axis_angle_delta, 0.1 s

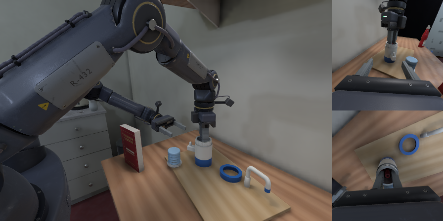R 616 -176 107, 0 0 -100, -57 -82 0, 22. L 618 -23 96, 10 -98 -16, -100 -10 0, 82. Base. Camera 195 -509 387, 58 77 -29, 79 -61 -5

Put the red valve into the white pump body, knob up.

right position: 0.0 0.0 0.0; rotation: 0.42 -0.90 0.13 0.1; gripper: 2.7
left position: 0.0 0.0 0.0
base: 0.0 0.0 0.0
